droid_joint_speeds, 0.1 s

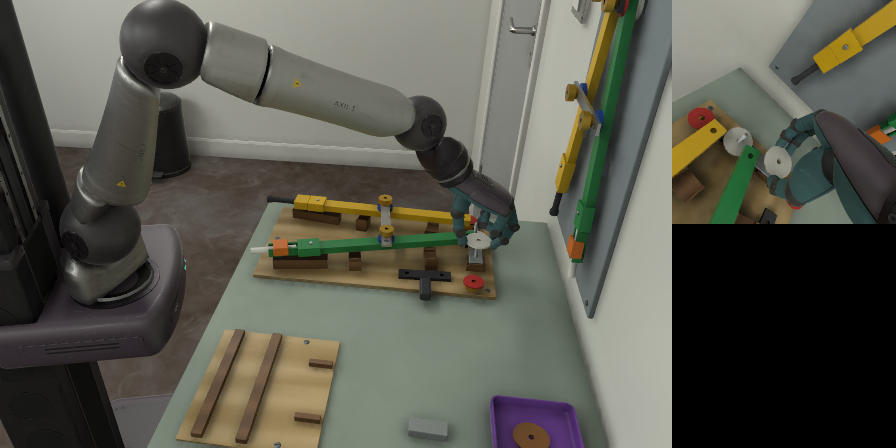R joints 31 32 37 88 -37 32 27, 651 -41 62, 0 0 -100, 99 -11 0, 33, tips 15 22 124, 24 71 125, 6 70 125, -10 43 56, -22 42 51. Torso joints 492. Base. Camera 334 -785 593, 9 83 -54, 99 -12 -1

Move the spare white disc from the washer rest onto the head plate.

[-0.02, 0.10, -0.02, 0.09, -0.24, -0.14, 0.21, 0.80, 0.000, 0.000, 0.000, 0.000, 0.000, 0.000, 0.000, 0.000, 0.000, 0.000, 0.000, 0.000, 0.000, 0.000, 0.000, 0.001, 0.000, 0.000, 0.00]
